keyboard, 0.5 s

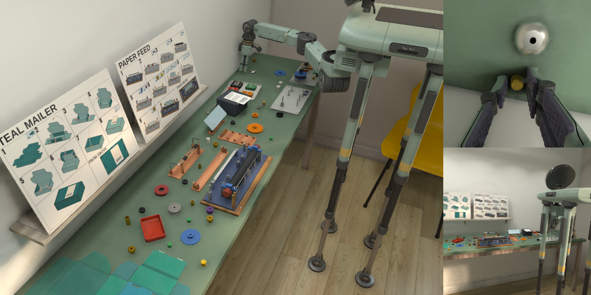R 128 1024 2125, -12 99 2, -18 0 -98, 27. Base. Camera 1826, 0 61 80, 100 0 0

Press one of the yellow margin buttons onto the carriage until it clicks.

> x27
